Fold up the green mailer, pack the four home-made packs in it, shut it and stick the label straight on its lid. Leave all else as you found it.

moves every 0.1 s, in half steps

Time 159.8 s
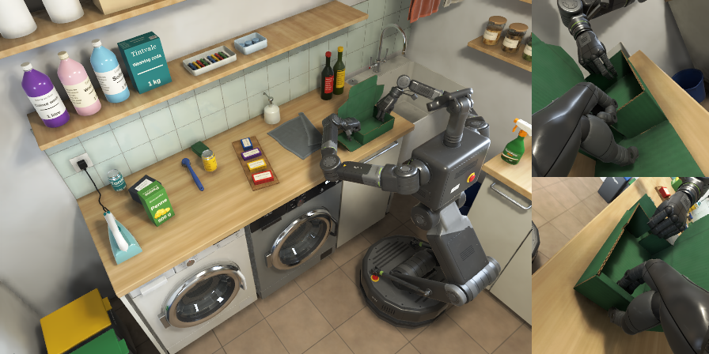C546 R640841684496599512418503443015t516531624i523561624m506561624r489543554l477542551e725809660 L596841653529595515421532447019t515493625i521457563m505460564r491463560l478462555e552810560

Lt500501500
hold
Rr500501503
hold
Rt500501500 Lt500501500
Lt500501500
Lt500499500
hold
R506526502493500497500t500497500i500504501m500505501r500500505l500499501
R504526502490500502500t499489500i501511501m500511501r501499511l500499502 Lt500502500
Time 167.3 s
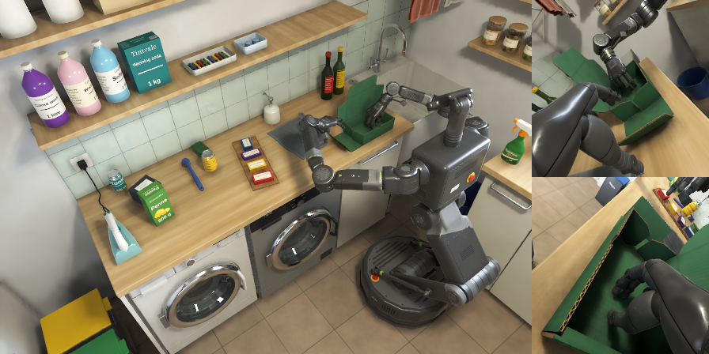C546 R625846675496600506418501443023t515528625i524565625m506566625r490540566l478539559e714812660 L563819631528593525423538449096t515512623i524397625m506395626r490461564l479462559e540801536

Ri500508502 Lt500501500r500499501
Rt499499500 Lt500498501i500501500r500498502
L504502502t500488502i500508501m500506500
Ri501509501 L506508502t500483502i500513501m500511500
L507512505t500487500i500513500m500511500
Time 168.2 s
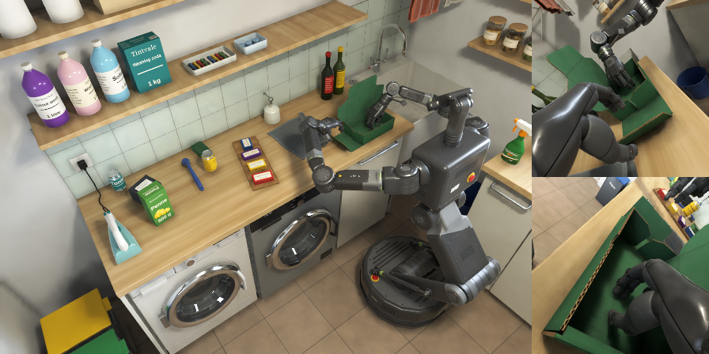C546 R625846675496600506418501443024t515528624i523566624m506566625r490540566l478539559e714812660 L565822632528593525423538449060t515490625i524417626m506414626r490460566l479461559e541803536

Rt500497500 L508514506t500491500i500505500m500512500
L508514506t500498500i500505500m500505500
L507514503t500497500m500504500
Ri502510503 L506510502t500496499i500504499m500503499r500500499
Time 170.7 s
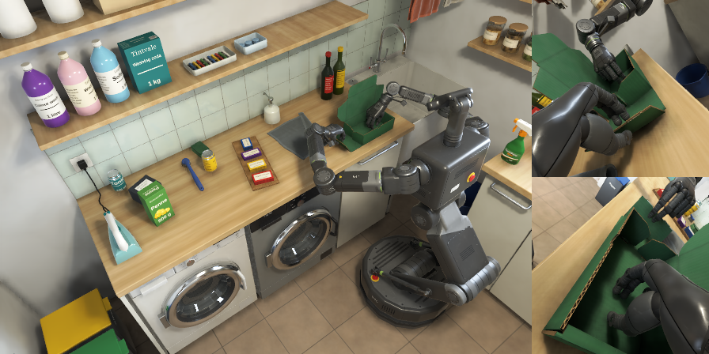C546 R626846675496600506418501443027t515525624i524567625m506567625r490540566l478539560e714812660 L572836637528593525423538449012t515468624i524441626m506441625r490460566l478461560e543809539

L500500500t500496500i500505500m500505500
Rt500502500 Lt500496500i500505500m500505500
Lt500496500i500506500m500505500
L502496501t500495500i500505500m500505500
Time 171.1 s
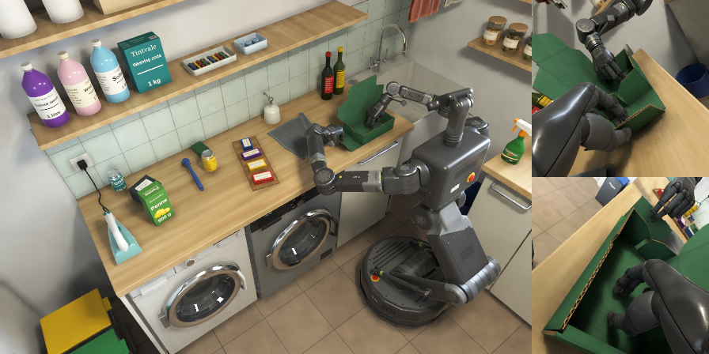C546 R626846675496600506418500443026t515526625i524566625m506567625r490540566l478539560e714812660 L571837637528593525423538449002t515464625i524447626m506447626r490460566l478461560e543809539

Rt500502500i501510502 L507488503499500502500t500495500
L512476507498500504500t501487495i498506497m499506496r500500499l501500499
Rt500502500 L517470512494500508500t503475488i497512494m499511492r500500497l501500497
L520468513489500515500t505466481i495517491m498516489
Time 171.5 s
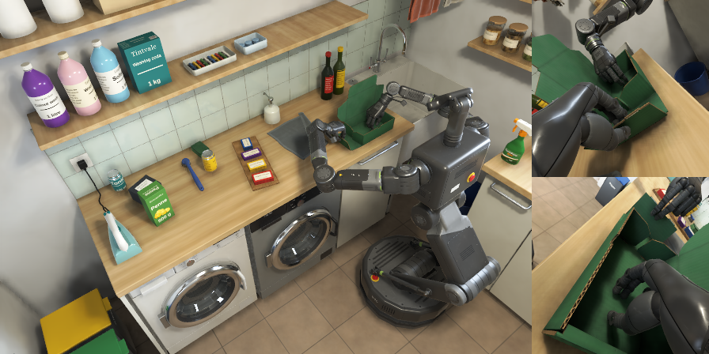C546 R626846675496600506418500443026t515526625i524567625m506567625r490540566l478539560e714812660 L574832638524594523421533448000t516461624i524449625m508449625r490460564l479461558e543807541

L526464516484498521500r500500497l501500497
L529462519482498527500t504467483i494517492m497516491r500500497l501500497
Rt500502499 L534462521480498531500r500500497
L536464522477498534500r500500497l500500498e520430563
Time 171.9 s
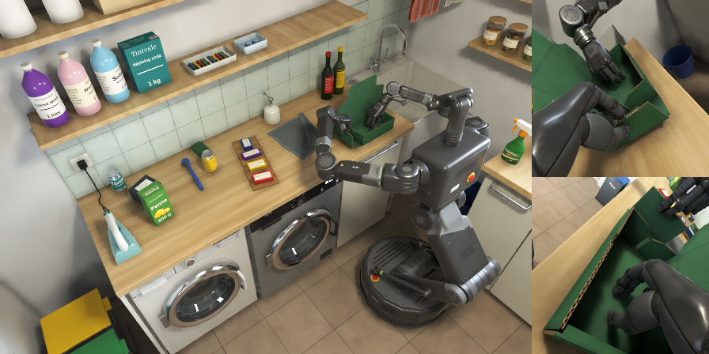C546 R626846675496600506418500443024t515528624i524566625m506567625r490540566l478539560e714812660 L579826642506599510418510444000t515460624i524449625m506449625r490460561l479461555e544797550

L537468525476498535500e530428567
Rt500499500 L540470528476498535500m499517490r500499497l500500498e541432577
L546470531477498534500e552438577
L548474534478498532500e561444576
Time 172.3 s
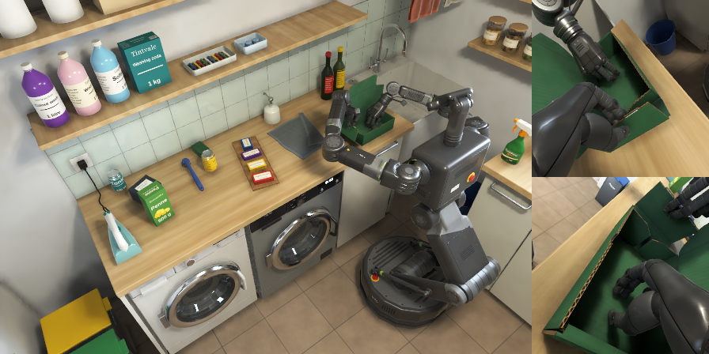C546 R626846675496600506418500443024t515528624i524567625m506567625r490540566l478539560e714812660 L586820647482598493420481444000t515460623i523449625m506448625r490459558l479461553e552784564

L554476536481498529500r499499499l500499499e568452575
L558482538485498524500e573458573
Ri501511502 L560486541490498518500
L557490540493500510500t505468483r500499499l500499499
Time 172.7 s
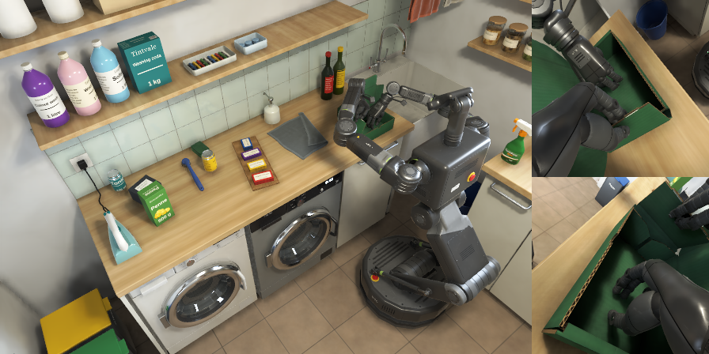C546 R626846676496600506418500443025t515527624i524567625m506567625r490540566l478539560e714811660 L597818654467593483425464445000t515460623i523449625m506448625r490459557l478460552e566775579

L537496525
L512496507
L479496484503500497500
L457496468504500495500
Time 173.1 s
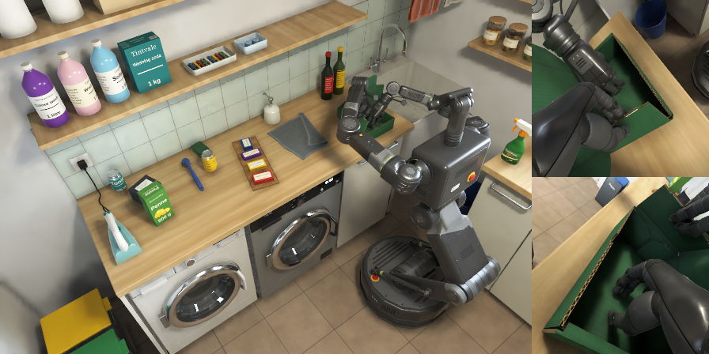C546 R626846676496600506418500443025t515527624i524567625m506567625r490540566l478539560e714811660 L598817655467593483425463446000t515460623i523449625m506448626r490458556l478459551e570775582

Ri501510502 L444500458508500491500
L444504458512500483500
L444508458517500475500e427536427
L449510462519502471500e435538424
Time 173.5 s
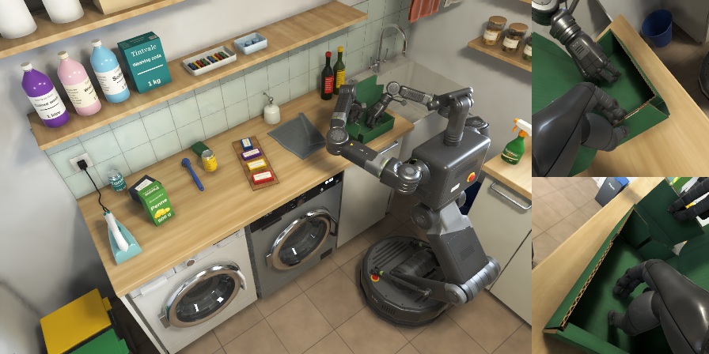C546 R626846676496600506418500443025t515527624i524567625m506567625r490540566l478539560e715812660 L588819648479597492421478443000t515460623i523449625m506448625r490458556l478459551e557780570

L467506475513502480500
L488500488
hold
hold
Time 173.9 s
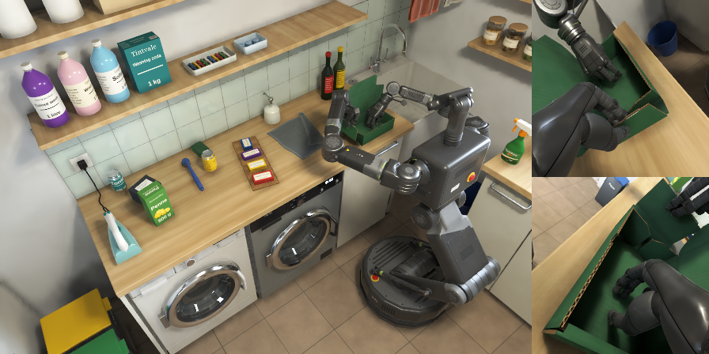C546 R626846676496600506418500443025t515527624i524567625m506567625r490540566l478539560e715812660 L585820646485599496419486443000t515460623i523449625m506448625r490458556l478459551e552783563

hold
hold
L499498497t504477490i497513495m499513493r500499500
Lt501493498i499504499m500504498r500499500
Lt500501500i500499500m500499500r500501500
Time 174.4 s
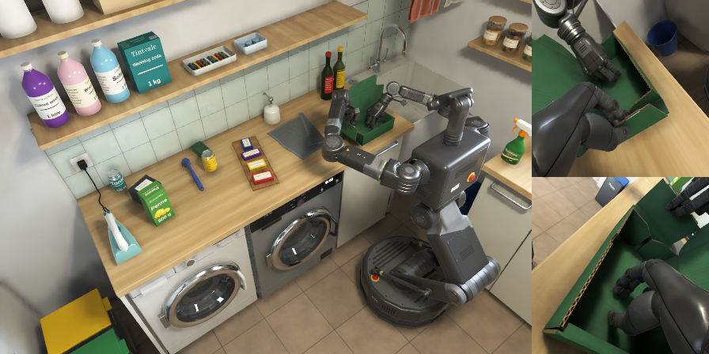C546 R626846676496600506418500443025t515527624i524567625m506567625r490540566l478539560e715812660 L585820646485599496419486443000t515462624i524449626m506448625r490457556l478459551e552783563

Li500498500m500498500r500501500
Lt500501499i500497500m500498500
Lt500501500m499498500
Lt500506500i499493500m499493500r500500502l500501501
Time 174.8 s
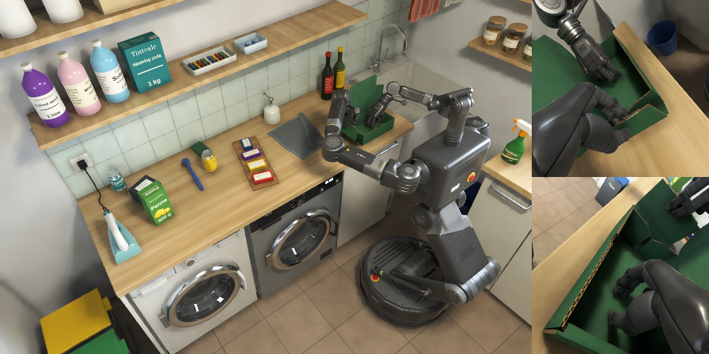C546 R626846676496600506418500443025t515527624i524567625m506567625r490540566l478539560e715812660 L585820646485599496419486443003t515464624i524446626m506446626r490458556l478459551e552783564

Ri502510502 Lt500511501i500488500m500488500r500500504l500501503
Lt500515500i500486499m500484499r500501503
Lt500517500i500482500m501483500r500501506l501501506
Lt500516500i500483500m500483500
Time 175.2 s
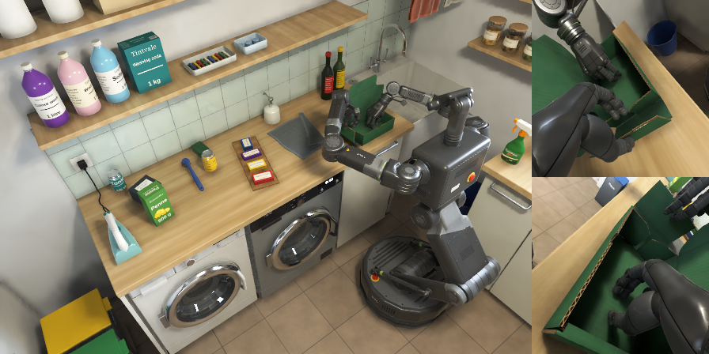C546 R626846676496600506418500443025t515527624i524567625m506567625r490540566l478539560e714812660 L585820646485599496419485443041t515482624i523426626m506426625r490460562l478461556e552783564

Ri501510502 Lt500510500i500488500r500500504
Lr500500502l500500502
Lr500500502
hold
hold
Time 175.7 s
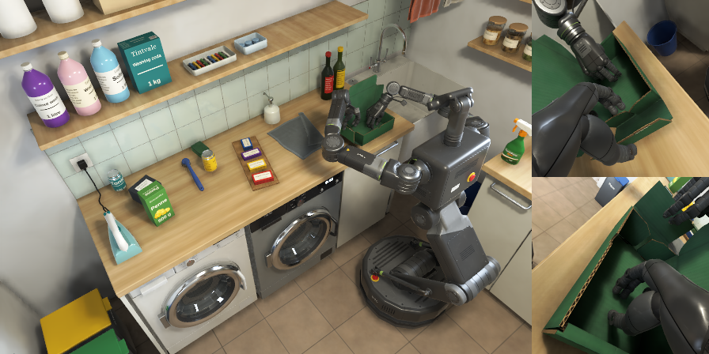C546 R626846676496600506418500443025t515527624i524567625m506567625r490540566l478539560e714812660 L585820646485599496419485443056t514489624i524418625m506417625r490460566l478461559e552783564

L497492497502500496500
L491470492506500492500
L477448482513500486500
L461450470517498481500
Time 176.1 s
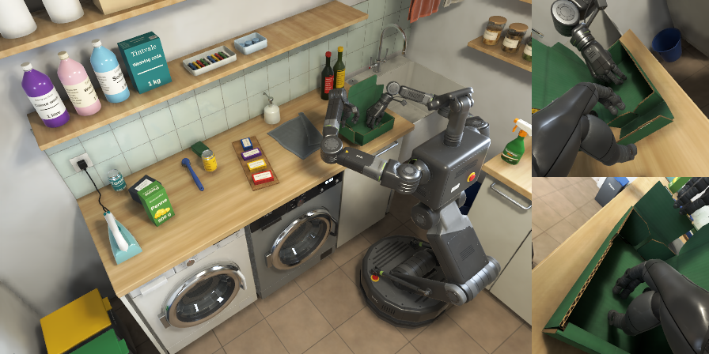C546 R626846676496600506418500443025t515527624i524567626m506567625r490540566l478539560e714812660 L582813644492600502418494443056t514489624i524418625m506417625r490460566l478461559e550783561

L448466460521494476500
L436484451523492473500
L430494446525492472500e461544400
L431502444526492470500e469546401
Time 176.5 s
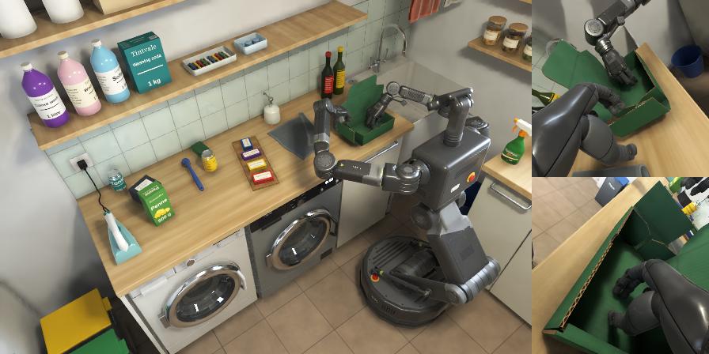C546 R625846675496600506418500443024t515527624i524566625m506567625r490540566l478539560e714812660 L570810635510598518423519440056t514489624i524418625m506417625r490460566l478461559e542790544

L434506447528492471500e478548401
L446514455527490473500
L459528465525486474500
L472544475524482475500
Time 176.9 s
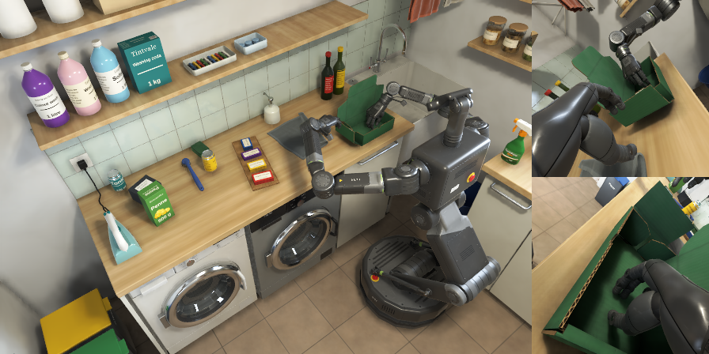C546 R625846675496600506418500443024t515527624i524566625m506567625r490540566l478539560e715812660 L561814627526589537434544439056t515489624i524418625m506417625r490460566l478461559e538800525

L484556482525480478500
L490562487525478478500
L493556491522480479500
Ri501511501 L496536494515488487500
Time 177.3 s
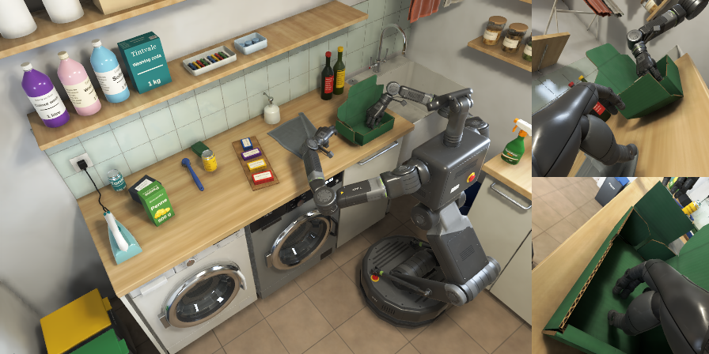C546 R625846675496600506418500443024t515527624i524566625m506567625r490540566l478539560e715812660 L559825625531578555450563440056t515489624i524418625m506417625r490460566l478461559e540810512

hold
Ri501512502 L502500501
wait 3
Ri502511502
L498500499
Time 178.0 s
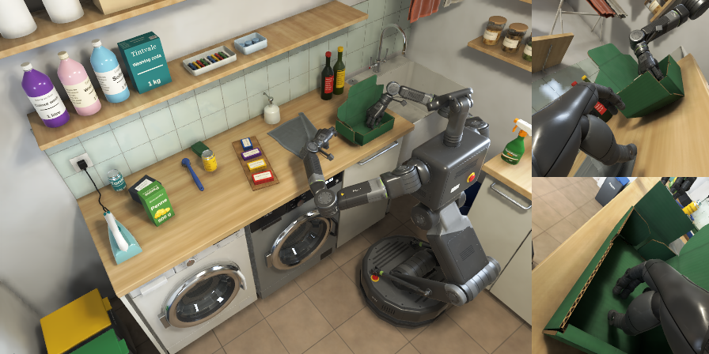C546 R626846675496600506418500443024t515527624i523567625m506567625r490540566l478539560e715812660 L559826625532577556451564440056t515489624i524418625m506417625r490460566l478461559e541812511

hold
hold
Ri502512502
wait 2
L517504512501500498500e499500506
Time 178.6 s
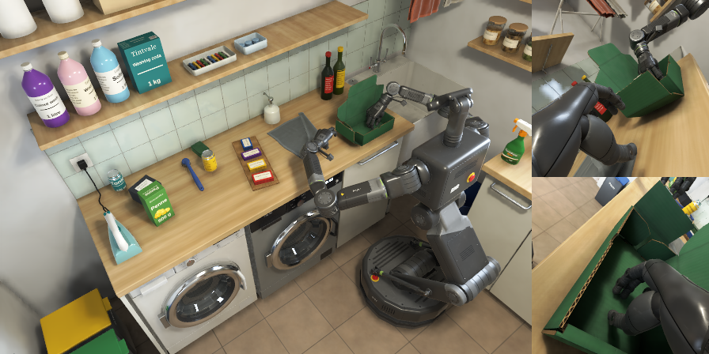C546 R625846675496600506418500443025t515527624i524567625m506567625r490540566l478539560e715812660 L558826625532577556451564440056t515489624i524418625m506417625r490460566l478461559e541812510

L542510529503500497500e500508520
L564516543506500496500e504518532
L569518547506500496500
L567520547506500496500
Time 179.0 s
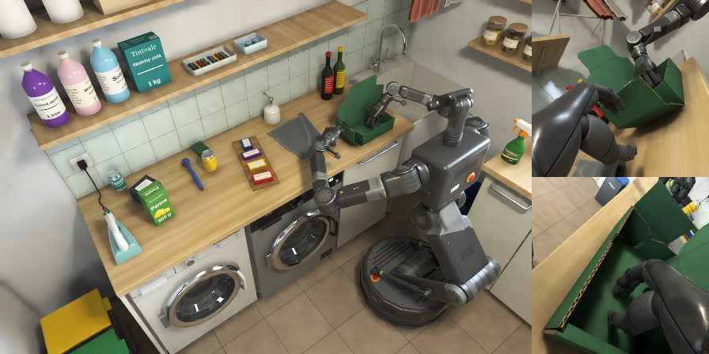C546 R626846676496600506418500443025t515527624i524567625m506567625r490540566l478539560e715812660 L570829634534574558453567443056t515489624i524418625m506417625r490460566l478461559e542815516

L565518546506500496500
Ri501512502 L562516542506500496500
Ri501512503 L558514538506502496500
L553510534506502496500e509518534
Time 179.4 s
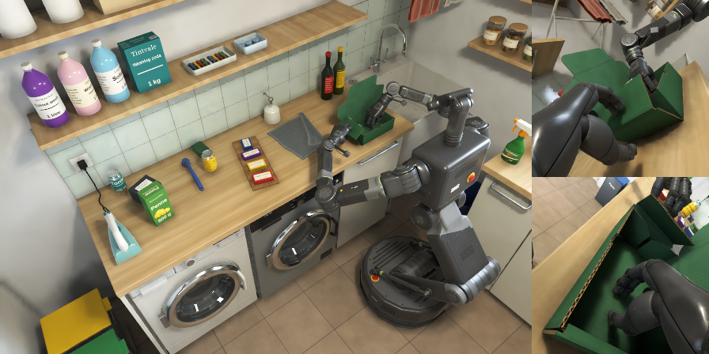C546 R626846675496600506418500443024t515527624i524567626m506567625r490540566l478539560e715812660 L583832642536570561454571446057t515489624i523417625m506417625r490460566l478461559e544821524

L549502532506500496500
L544492530503500499500
L540486528497500503500
L536484527491500507500i501500500
